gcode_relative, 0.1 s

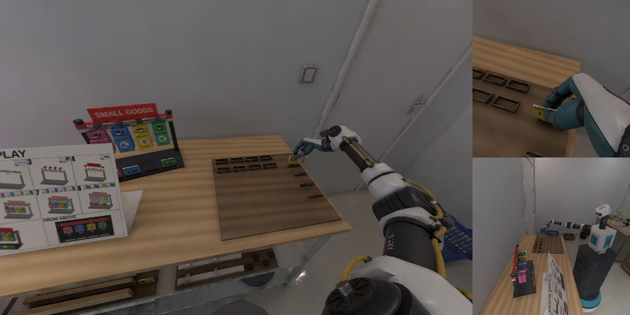R 489 -640 81, 24 45 -86, 93 -36 7, 0, tips 15 40 124, 23 52 126, 6 53 125, -10 40 62, -21 39 56. Base. Head -31 33. Camera 126 -53 539, 66 -43 -62, -51 -86 6

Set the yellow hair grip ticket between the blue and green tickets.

G91 G1 X12.2 Y24.5 Z3.6 A0.6 B0.1 C1.1 S0.0
M100 (ring) 0.0 0.0 -1.1
M100 (little) -0.6 0.0 -1.5
